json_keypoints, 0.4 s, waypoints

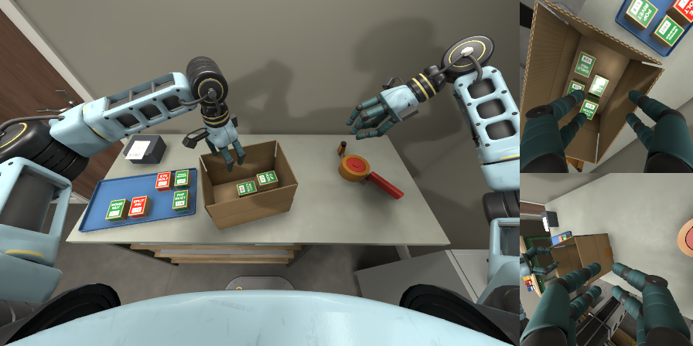R 511 -272 283, 0 62 -79, 0 -79 -62, 14, tips 19 -15 131, 19 15 131, -19 15 131, -19 -15 131. L 457 96 224, 1 -1 -100, 76 65 0, 58, tips 19 37 131, 19 -37 131, -19 -37 131, -19 37 131. Base. Head 0 55. Camera 127 -1 615, 57 0 -82, 0 -100 0
{"right": {"points": [510.2, -346.4, 377.3, 510.7, -258.9, 293.5, 510.6, -285.3, 272.7], "thumb": [18.8, -14.6, 130.7], "index": [18.6, 15.2, 130.9], "middle": [-18.6, 14.5, 130.9], "ring": [-18.6, -15.1, 130.8]}, "left": {"points": [455.0, 97.3, 343.8, 486.3, 120.7, 223.8, 427.0, 70.3, 223.8], "thumb": [18.6, 37.1, 130.7], "index": [18.6, -37.0, 130.9], "middle": [-18.6, -36.6, 130.9], "ring": [-18.6, 36.7, 130.7]}, "base": [0.0, 0.0, 0.000], "head": [0.001, 0.960]}

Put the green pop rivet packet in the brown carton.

{"right": {"points": [509.6, -346.3, 377.7, 510.2, -258.8, 293.8, 510.1, -285.6, 272.8], "thumb": [18.8, -14.8, 130.8], "index": [18.6, 15.5, 131.0], "middle": [-18.6, 14.9, 131.0], "ring": [-18.6, -15.3, 130.7]}, "left": {"points": [419.0, 258.3, 320.3, 427.9, 296.1, 200.3, 410.4, 219.8, 200.4], "thumb": [18.6, 36.9, 130.7], "index": [18.6, -36.9, 130.9], "middle": [-18.6, -36.1, 130.8], "ring": [-18.6, 37.0, 130.8]}}
